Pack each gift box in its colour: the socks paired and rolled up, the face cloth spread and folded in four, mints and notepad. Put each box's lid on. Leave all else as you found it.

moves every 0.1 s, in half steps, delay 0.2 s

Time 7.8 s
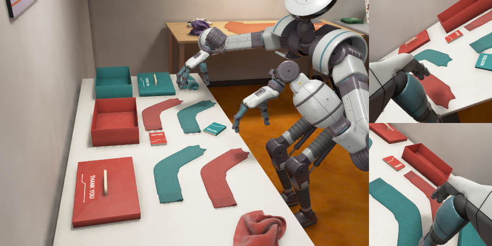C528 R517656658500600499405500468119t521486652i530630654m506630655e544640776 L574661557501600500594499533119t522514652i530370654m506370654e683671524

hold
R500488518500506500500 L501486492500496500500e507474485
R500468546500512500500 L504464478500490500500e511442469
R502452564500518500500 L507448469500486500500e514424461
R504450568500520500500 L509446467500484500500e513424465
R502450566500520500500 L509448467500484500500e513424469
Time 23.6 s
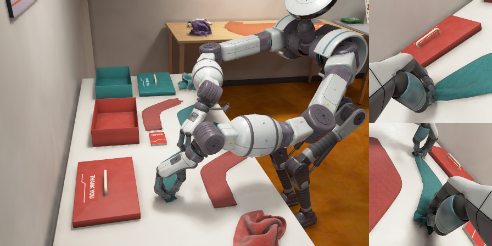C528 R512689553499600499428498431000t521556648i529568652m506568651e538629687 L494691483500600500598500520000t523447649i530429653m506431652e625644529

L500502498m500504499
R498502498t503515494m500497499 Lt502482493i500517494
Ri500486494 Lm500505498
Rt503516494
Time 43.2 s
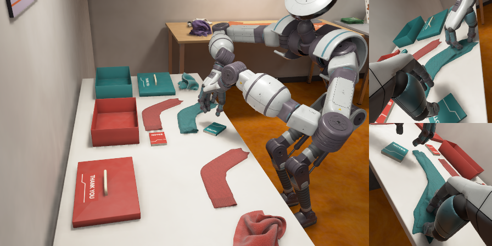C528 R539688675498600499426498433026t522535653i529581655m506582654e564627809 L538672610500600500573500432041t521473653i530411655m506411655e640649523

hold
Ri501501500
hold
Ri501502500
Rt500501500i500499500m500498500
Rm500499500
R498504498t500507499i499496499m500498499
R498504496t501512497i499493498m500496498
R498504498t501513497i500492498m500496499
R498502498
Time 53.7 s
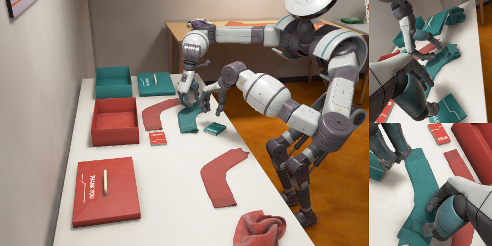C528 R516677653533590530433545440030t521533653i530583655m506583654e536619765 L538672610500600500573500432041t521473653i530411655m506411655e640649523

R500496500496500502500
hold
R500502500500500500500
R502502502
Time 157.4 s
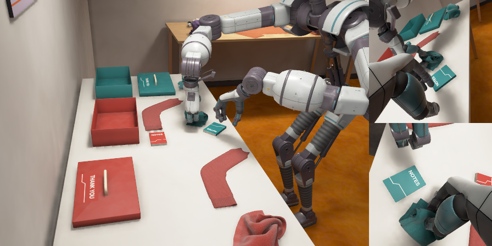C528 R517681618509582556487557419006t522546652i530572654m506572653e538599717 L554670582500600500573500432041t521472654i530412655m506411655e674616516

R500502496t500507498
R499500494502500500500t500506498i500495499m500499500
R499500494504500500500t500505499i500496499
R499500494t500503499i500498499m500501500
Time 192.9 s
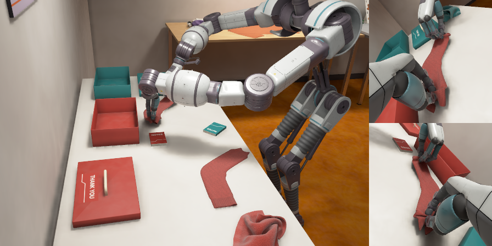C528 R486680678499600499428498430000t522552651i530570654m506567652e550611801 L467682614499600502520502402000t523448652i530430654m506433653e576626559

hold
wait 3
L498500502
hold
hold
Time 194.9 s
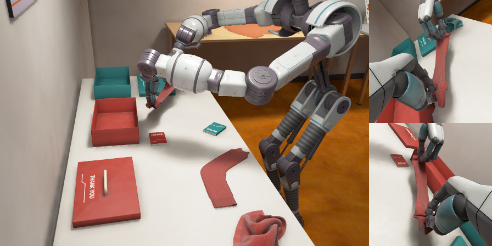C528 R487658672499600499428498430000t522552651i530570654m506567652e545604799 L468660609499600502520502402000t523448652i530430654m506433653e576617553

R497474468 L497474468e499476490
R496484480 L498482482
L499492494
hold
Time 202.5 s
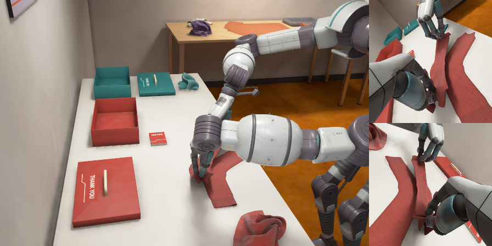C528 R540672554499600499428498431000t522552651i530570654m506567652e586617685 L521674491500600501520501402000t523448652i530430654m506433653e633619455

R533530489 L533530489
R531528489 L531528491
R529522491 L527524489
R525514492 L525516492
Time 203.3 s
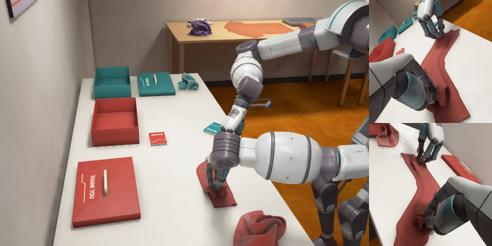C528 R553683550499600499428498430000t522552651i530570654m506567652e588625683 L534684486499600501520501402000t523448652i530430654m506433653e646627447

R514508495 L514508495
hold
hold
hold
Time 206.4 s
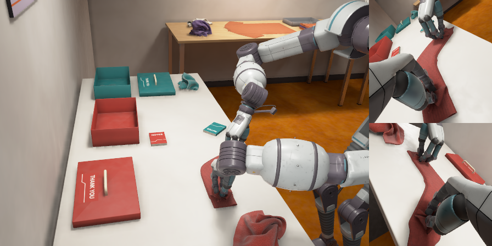C528 R558688548499600499428498430000t522552651i530570654m506567652e589628682 L539689485499600502520502402000t522448652i530430655m506433653e650629444

Lt500490497i499510497
R500502500t501507498i500493498 L500502500t500497499i500505498m500499501
Rt501505499i500495499m500501501 Lt499505501i500501500m500497502
R500500500t501503499 L498502498t499507502i500499500m500496502
R500500502t501500500i499498499m500503501 L500502496t499511501i500495500m500493501
R502502504t500496501i499500500m500504501 Lt499508501i500497500m500496500
R504502504t500489502i500506501m500508502 L501502494t500510501i500494500m500494500
R505502506t500491502i500504501m500504501 L501502494
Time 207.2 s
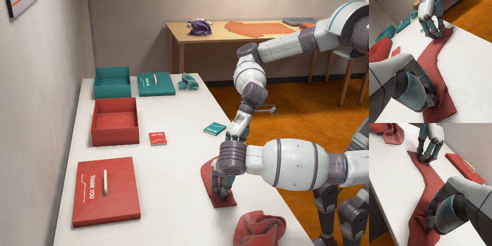C528 R558688548499600499428498430000t522551651i530570654m506569653e589627682 L539689484500600501520502402008t521455653i530428654m506427654e650629444

R505502506t499489502i500507501m500507501 L501502494t500509500i500493500m500493500
R504502504i500504500m500504501 L499502494t500506500
R504502504t500491501i500507500m500507501 L499502494t500508500i500493500m500493500
R504502504t500495500i501504500m500503500 L499500494i500493500m500494501
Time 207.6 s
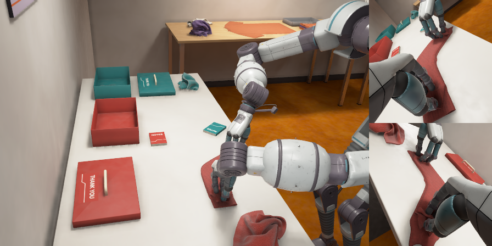C528 R559688549499600499428498431014t521541653i530575655m506575654e589627683 L539689483500600501520502402022t521464653i530422654m506422654e650629444

R505502506t500493500i500506500m500506500 L501500494t500509500i500491500m500491501
R505502506t500496500i500504500 L501502494i500493500
R504502504t500493500i500507500m500507500 L501502494t501508499i499492500m500492500
R504502504 L499502494i500496500m500493499
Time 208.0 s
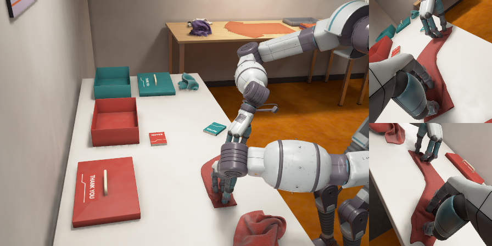C528 R560688550499600499428498431027t521534653i530581654m506581654e590627684 L539689482500600502520502402038t521471653i530414654m506413655e650629444

R504502504i500507500m500508500 L499502494t500501500i500496500m500493499
R504502504t500496500i500510500m500510500 L500500496t500498501i500500501
Rt500494500i500513500m500513500 Lm500498501
R500500500i500511500m500511500 L500498498m500502501
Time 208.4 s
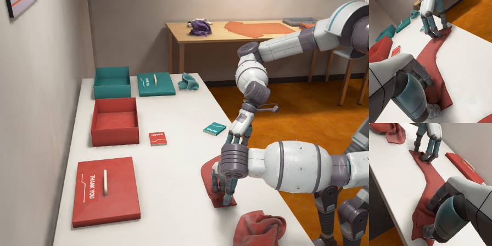C528 R561688551499600499428498430039t521528653i530588654m506588654e590627685 L540689480500600502520502402050t522476653i530408654m506405654e651629444

R500490500 L500488498i500502500m500505501
R500478500i500502500 L500474500m500505500
R500472500i500496500m500497500e492482503 L500466500
R500472500i500494500m500494500 L502466500
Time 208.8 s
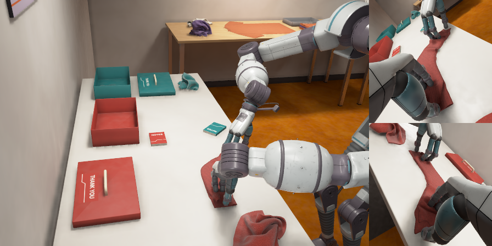C528 R561686551499600499428498430057t521523653i530600654m506600654e591627686 L540688480500600502520502402046t522474653i529409655m506408655e651628443

R500472500i500494500m500493500 L500466500
R500476500 L502470502500498500500
R500484500 L517476507500490500500
L533484511500484500500i500501500e543498468
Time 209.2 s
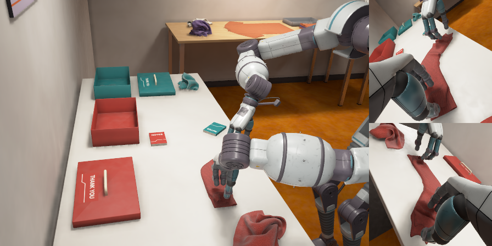C528 R561680551499600499428498430051t521523653i530594654m506594654e589624686 L540680480499600501520502402045t522474653i530410655m506409654e651626442

L541488512502480500500t500499500m500501500e551500463
L541488512502478500500
L541492514500480498500
L537488515500480500500
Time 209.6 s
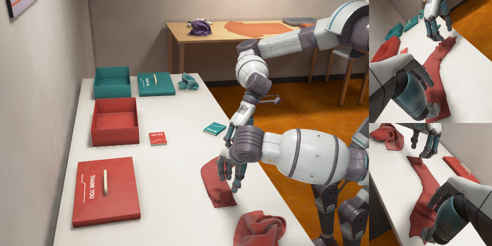C528 R561679551499600499428498430050t521523653i530593654m506593654e589623686 L546676482499600501532501405044t522474653i529410655m506410654e659625436

L537490515502478500500
L539490514502478500500
L541490514500480500500
L539488512500480500500t500499500i500501500m500501500
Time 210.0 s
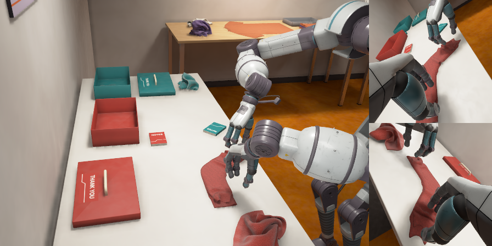C528 R561679551499600499428498430050t521523653i530593654m506593654e589623686 L555674485500600501547501412043t522474653i529411655m506410654e670625430

L539488512500480498500
L537490513502482498500e538486480
L523494508502488500500
hold
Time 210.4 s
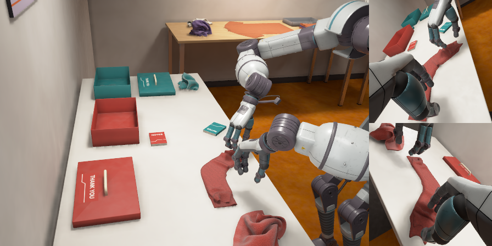C528 R561679551499600499428498430050t521523653i530593654m506593654e589623686 L563671488500600500560500420042t522473653i529411655m506411654e679624425

hold
hold
hold
hold
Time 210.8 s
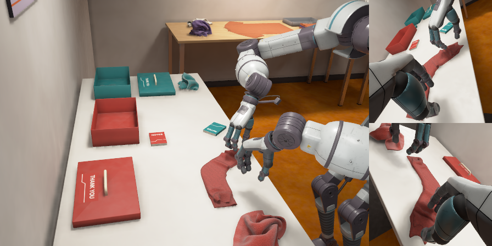C528 R561679551499600499428498430050t521523653i530593654m506593654e589623686 L565671489500600500563500422041t522473653i529411655m506411654e683623423

hold
L500500498
R500500498
hold
hold
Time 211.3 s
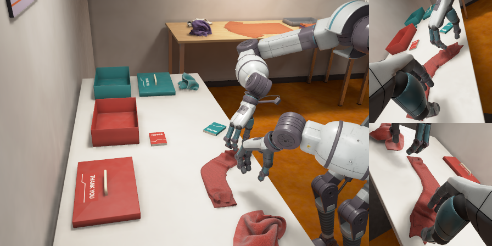C528 R561679551499600499428498430050t521523653i530593654m506593654e589623686 L565671489500600501563500422041t522473653i529411655m506411654e683623423

hold
R489504493m500501501
R481510486t500499500i500501501
R476512480498500500500i500501500m500501500
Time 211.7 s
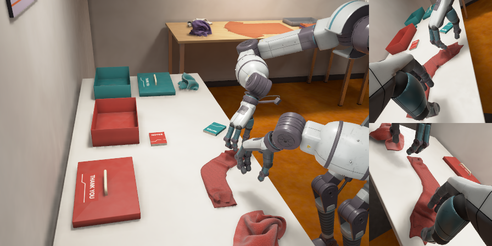C528 R561679551499600499428498430050t521523653i530593654m506593654e589623685 L565671489500600501563500422041t522473653i529411655m506411654e683623423

R474512480t500498500i500502500m500501500
R476510480
R478510484m500501500
R485514489
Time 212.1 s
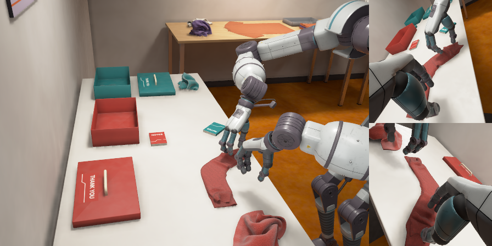C528 R556682547499600498428498430053t521521653i530595655m506594655e587625682 L565671489500600500563500422041t522473653i529411655m506411654e683623423

R496518496e498502496
R500520500
R500516500
R500510500
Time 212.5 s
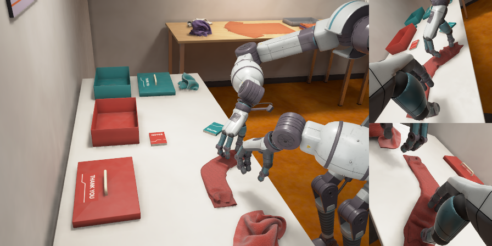C528 R553685545499600498428498430054t521521653i530596655m506595655e586626679 L565671489500600501563500422041t522473653i529411655m506411654e683623423

hold
hold
hold
R500504500
R500508500
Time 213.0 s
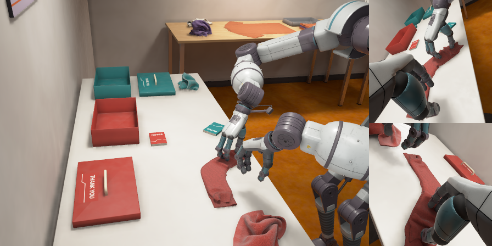C528 R553687545499600498428498431054t521521653i530596655m506595655e587627679 L565671489500600501563500422041t522473653i529411655m506411654e683623423

R500510500
R500508500
Rt501499500
Rm500501500
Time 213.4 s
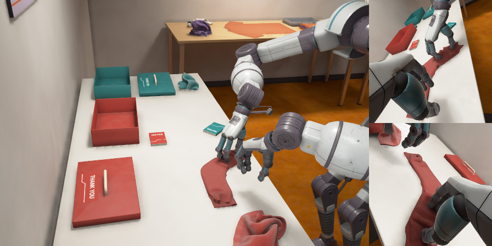C528 R553688545499600498428498431054t521521653i530596655m506595654e587627679 L565671489500600500563500422041t522473653i529411655m506411654e683623423

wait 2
R502506502t501497500i500502500m500503500
R504506504
R504506504t501494500i500505500m500506500
R504506504t501496500i500503500m500503500
R504506504t501492500i500506500m500506500
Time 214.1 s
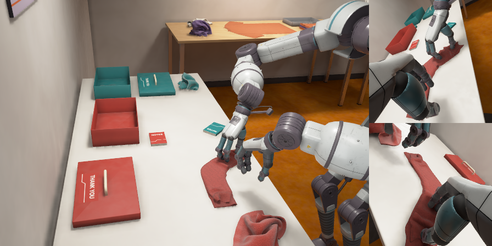C528 R554688545499600498428498430057t521520653i530597655m506597654e587627679 L565671489500600501563500422041t522473653i529411655m506411654e683623423

R505506506t501494500i499503500m500503500 L500500500
R505506506502500500500t501490500i499506500m500506500
Rt501493500i500503500m500503500
R502506504t501490500i500507500m501506501
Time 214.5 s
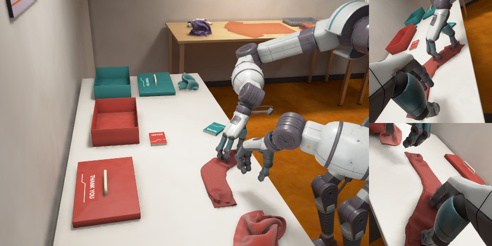C528 R554688546499600498428498430066t522516653i530602655m506602654e587627680 L565671489500600501563500422041t522473653i529411655m506411654e683623423

R505504506t500493500i500505500
Rt500490500i500507500m500507501
R504506504i500505500m500506500
Ri501504500
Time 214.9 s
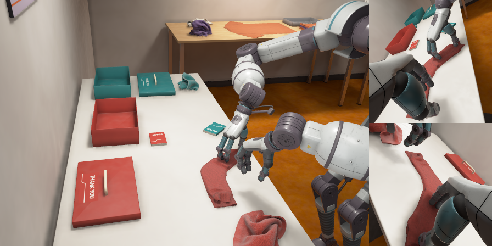C528 R555688547499600499428498430079t522508653i529607655m506607655e588627680 L565671489500600501563500422041t522473653i529411655m506411654e683623423

Rt499500500m500502500
R500504500500500498500t500509500i500495500m500497500
Rt500517500i500490500m500494499
Rt500519500i500488500m500493499
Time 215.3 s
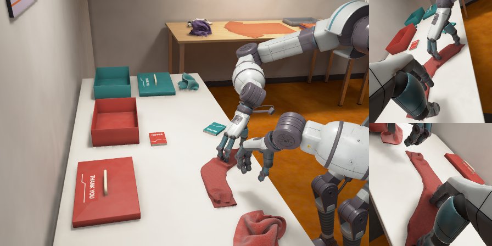C528 R555688547498600499428498430088t522503653i530612655m506610654e588627681 L565671489500600501563500422041t522473653i529411655m506411654e683623423

Rt500514500i500490500m500493500
Ri500493500m500494501
Rt500502500i500495500m500494501
Rm500494500
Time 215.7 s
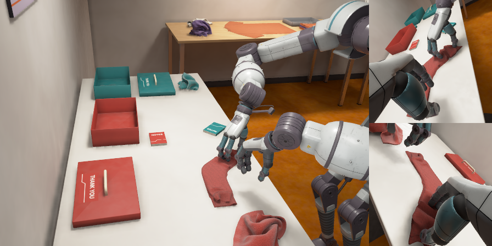C528 R555688547499600499428498430061t522521653i530601655m506603654e588627681 L565671489500600501563500422041t522473653i529411655m506411654e683623423

Ri500497500
Rm500496500
hold
hold
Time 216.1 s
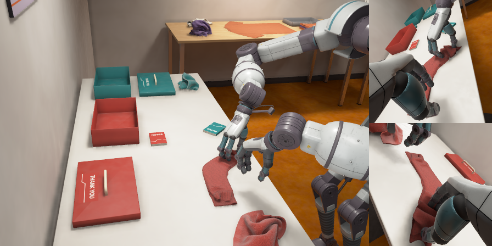C528 R555688547499600499428498430053t522523653i530596655m506596654e588627681 L565671489500600501563500422041t522473653i529411655m506411654e683623423

Ri500498500m499498500
hold
R500496500500500500500
R500484502m500499500
R500474502
R502472502498500502500
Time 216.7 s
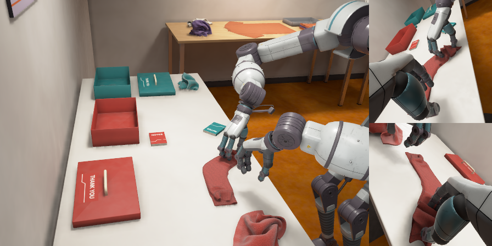C528 R555687547499600498428498430051t522523653i530594655m505593654e588627681 L565671489500600501563500422041t522473653i529411655m506411654e683623423

R511480507496500504500t500497500i500502500m500503500
R520486518493500507500t500499500i500501500m500502500
R524490524491500509500t500495500i500504500m500505500e522494540
R526492526493500509500t500493500i500506500m500507500
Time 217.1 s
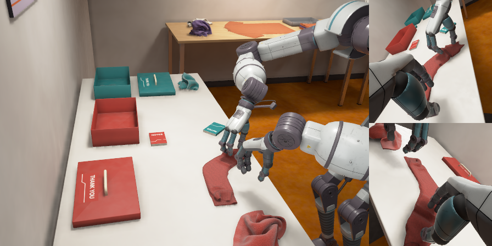C528 R557682548496600496428495431053t522522653i530595655m506594654e588626683 L565671489500600501563500422041t522473653i529411655m506411654e683623423

R526492526493500507500t500490500i500509500m500510500
R524492526493500507500t500499500i500499500m501500500
R524492524491500509500t500499500i500501500m501500500
R524492524491500509500t500497500i500503500m500502500
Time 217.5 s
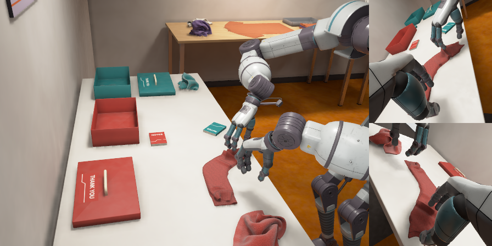C528 R562680554490599490429486431068t522514653i530602655m506603654e593625692 L565671489500600501563500422041t522473653i529411655m506411654e683623423

R518496516t500493500i500508500m500508500
Rt500493500i500507500
R500500500m500505500
hold
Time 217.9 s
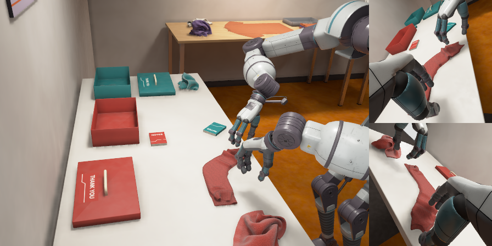C528 R566678558485598485430479432075t521510653i530606655m506606654e599625699 L565671489500600501563500422041t522473653i529411655m506411654e683623423

R500500500
hold
R502504502498502502500t500499500i500501500m500501500
R507514505496506504500
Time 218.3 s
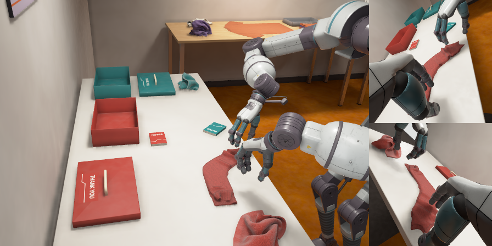C528 R566678558485598486430480432081t521508653i530608655m506609654e599625699 L565671489500600501563500422041t522473653i529411655m506411654e683623423

R511520511496508504500t500498500i500502500m500501500
R513522513494510505500
R513522513495512507500t500498500i500502500m500501500
R515522511495512507500m500501500
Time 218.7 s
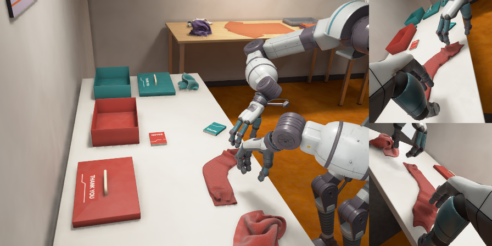C528 R568681559482597484427476436083t521506653i530610655m506610654e601627700 L565671489500600501563500422041t522473653i529411655m506411654e683623423

R513520509495508507500t500499500i500500499e516516505
R507520505497504506500
R500520502498502504500t500501500i500499500m500499500
R500520498498500502500
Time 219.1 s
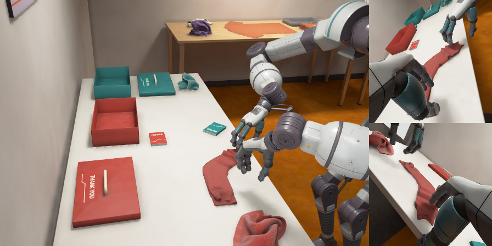C528 R570686561476595482424470442085t521505653i530610654m506611654e606632702 L565671489500600501563500422041t522473653i529411655m506411654e683623423

R500518498496500504500t500499500i500499500m499500500
R500518500496500504500t500503500i500497500m500499500
R500514500498500504500t500501500i500499500
R500508500
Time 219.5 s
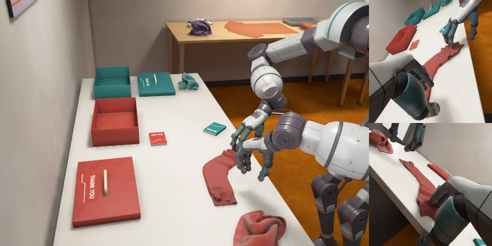C528 R570690561473594480425467443084t521505653i530609654m506610654e609635702 L565671489500600501563500422041t522473653i529411655m506411654e683623423

Ri500501500
hold
hold
R498502500500500498500
R498504500
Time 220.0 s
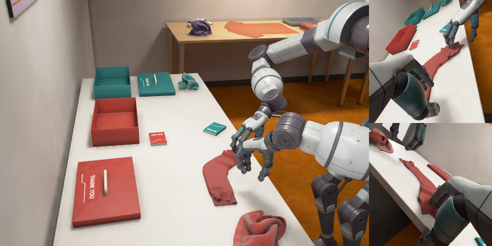C528 R570691561472594479425466443083t522506653i530609654m506609654e609636702 L565671489500600501563500422041t522473653i529411655m506411654e683623423

R500506500502500498500
R500506498
hold
R500502500
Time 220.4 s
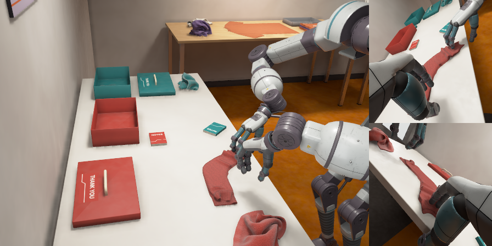C528 R570692561474594480425467443083t521506653i530609654m506609654e609636702 L565671489500600500563500422041t522473653i529411655m506411654e683623423

hold
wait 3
R502502502498500500500t500501500i500498501m500498501
R504502504496500504500i500498500m500499500
R506502503496500504500t500507500i500495500m500497500
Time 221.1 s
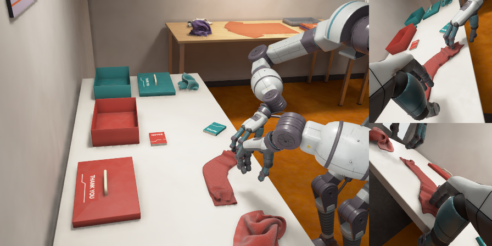C528 R570692561473594480425467443083t522506653i530609654m506609654e609636702 L565671489500600501563500422041t522473653i529411655m506411654e683623423

R504500504496500504500t500502500i500498500
R504500504497500506500t500504500i500496500m500495500
R504502504495500507500t500504500i500495500m500495500
R504502504495500507500m500495500
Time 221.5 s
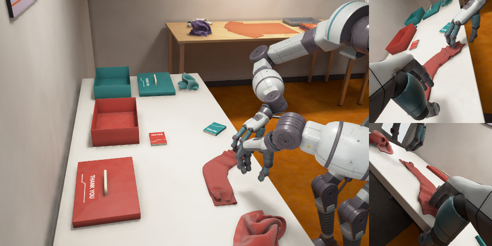C528 R571692562470593477426462444076t522510653i530606655m506607654e611637704 L565671489500600501563500422041t522473653i529411655m506411654e683623423

R505502506496500504500t500504500i500495500m500495500
R507500505496500504500t500504500m500495500
R506500503495500507500t500502500i500498500m500499500
R506502503495500507500t500508500i500495500m500498500
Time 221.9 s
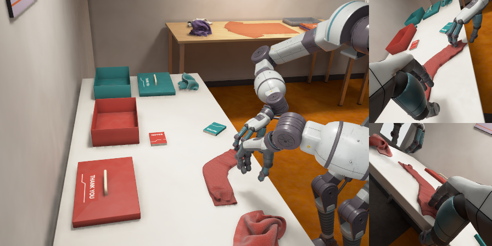C528 R572692563466590474428457446065t522515653i530600655m506601654e615638706 L565671489500600501563500422041t522473653i529411655m506411654e683623423

R504502504497500506500t500501500i500497500m500497500
R504500504496500504500t500503500i500496500m500495500
R504500504494500505500t499503500i500496500m500495500e507498505
R504500504495500507500m500495500
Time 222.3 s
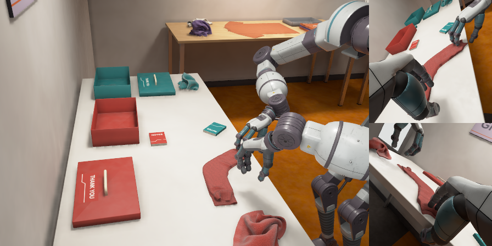C528 R573692563462588471430452447058t522519653i530597655m506598654e617639707 L565671489500600501563500422041t522473653i529411655m506411654e683623423

R506502503497500506500t500504500i500496500m500495500
R506502503497500506500t500501500i500499500m499500500
R504500504497500506500t500505499i500496499m500499499
R504502504495500507500t500501500i500498500m500498500
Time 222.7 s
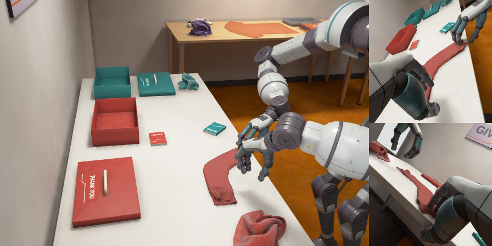C528 R574692564458585468432448449049t521523653i530592655m506592655e619639708 L565671489500600501563500422041t522473653i529411655m506411654e683623423

R504502504494500505500t500504500i500495500m500495500
R505502506496500504500t500504500
R505500506497500506500i500495500m500495500
R506500503495500507500t500504500i500496500m500495500
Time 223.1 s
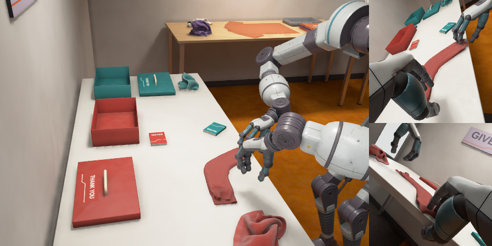C528 R574692564455582465434443450043t521526653i530588655m506590654e622640710 L565671489500600501563500422041t522473653i529411655m506411654e683623423

R504500504495500507500t500504500i500496500m500495500
R504502504497500506500i500497500m500495500
R506502503496500504500t499500500i500499500m500499500
Rt500505499i500496499m500498499
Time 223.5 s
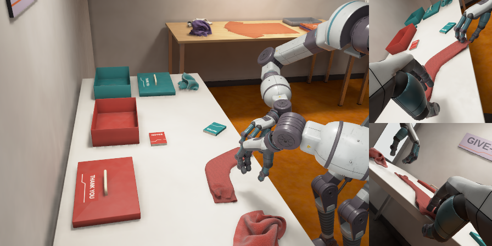C528 R575692565451579463437438452033t522531653i530584655m506584655e625641711 L565671489500600501563500422041t522473653i529411655m506411654e683623423

Rt500501500i500499500m500499500
Rt500501500i500499500m500499500
Rt501506499i500496499m500497499
Rt500500501i501500500m500499500
Rt500502500i500498500m500499500
